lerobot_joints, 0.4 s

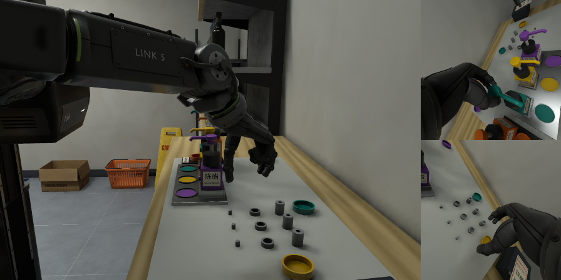R joints 119 74 -122 116 81 -48 24, 501 -290 1035, 0 0 -100, 93 38 0, 59, tips 13 3 104, 20 75 105, 5 75 105, -8 33 55, -17 32 50. L joints 120 61 -115 120 91 -48 19, 481 171 1084, 0 0 -100, -75 66 0, 23, tips 12 -20 104, 20 -55 106, 5 -56 105, -8 -35 47, -18 -35 42. Torso joints 749. Base. Camera 379 -780 1217, 11 96 -24, 99 -11 0
{"right_j1.pos": 118.8, "right_j2.pos": 74.3, "right_j3.pos": -122.4, "right_j4.pos": 116.2, "right_j5.pos": 80.6, "right_j6.pos": -47.6, "right_j7.pos": 23.5, "right_grip.pos": 73, "right_thumb_x.pos": 12.5, "right_thumb_y.pos": 3.1, "right_thumb_z.pos": 104.3, "right_index_x.pos": 19.9, "right_index_y.pos": 74.9, "right_index_z.pos": 105.4, "right_middle_x.pos": 5.3, "right_middle_y.pos": 74.7, "right_middle_z.pos": 105.4, "right_ring_x.pos": -8.1, "right_ring_y.pos": 33.4, "right_ring_z.pos": 55.4, "right_little_x.pos": -17.5, "right_little_y.pos": 32.5, "right_little_z.pos": 49.7, "left_j1.pos": 120.1, "left_j2.pos": 61.3, "left_j3.pos": -115.5, "left_j4.pos": 120.2, "left_j5.pos": 91.5, "left_j6.pos": -48.5, "left_j7.pos": 18.8, "left_grip.pos": 29, "left_thumb_x.pos": 12.4, "left_thumb_y.pos": -19.8, "left_thumb_z.pos": 104.3, "left_index_x.pos": 20.0, "left_index_y.pos": -55.2, "left_index_z.pos": 105.7, "left_middle_x.pos": 5.1, "left_middle_y.pos": -55.9, "left_middle_z.pos": 105.1, "left_ring_x.pos": -8.4, "left_ring_y.pos": -35.2, "left_ring_z.pos": 47.3, "left_little_x.pos": -18.4, "left_little_y.pos": -35.3, "left_little_z.pos": 42.4, "t1.pos": 748.6, "forward.pos": 0.0, "left.pos": 0.0, "turn_left.pos": 0.0}

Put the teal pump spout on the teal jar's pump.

{"right_j1.pos": 118.8, "right_j2.pos": 74.4, "right_j3.pos": -122.4, "right_j4.pos": 116.2, "right_j5.pos": 80.6, "right_j6.pos": -47.6, "right_j7.pos": 23.5, "right_grip.pos": 74, "right_thumb_x.pos": 12.6, "right_thumb_y.pos": 3.3, "right_thumb_z.pos": 104.3, "right_index_x.pos": 19.8, "right_index_y.pos": 75.0, "right_index_z.pos": 105.4, "right_middle_x.pos": 5.2, "right_middle_y.pos": 74.1, "right_middle_z.pos": 105.4, "right_ring_x.pos": -8.2, "right_ring_y.pos": 33.4, "right_ring_z.pos": 55.4, "right_little_x.pos": -17.3, "right_little_y.pos": 32.4, "right_little_z.pos": 49.8, "left_j1.pos": 120.2, "left_j2.pos": 60.0, "left_j3.pos": -116.9, "left_j4.pos": 122.7, "left_j5.pos": 83.9, "left_j6.pos": -48.6, "left_j7.pos": 25.5, "left_grip.pos": 10, "left_thumb_x.pos": 13.5, "left_thumb_y.pos": -31.2, "left_thumb_z.pos": 101.5, "left_index_x.pos": 19.2, "left_index_y.pos": -49.1, "left_index_z.pos": 104.3, "left_middle_x.pos": 5.0, "left_middle_y.pos": -51.8, "left_middle_z.pos": 103.8, "left_ring_x.pos": -8.5, "left_ring_y.pos": -35.3, "left_ring_z.pos": 47.2, "left_little_x.pos": -18.1, "left_little_y.pos": -35.4, "left_little_z.pos": 42.2, "t1.pos": 748.6, "forward.pos": 0.0, "left.pos": 0.0, "turn_left.pos": 0.0}
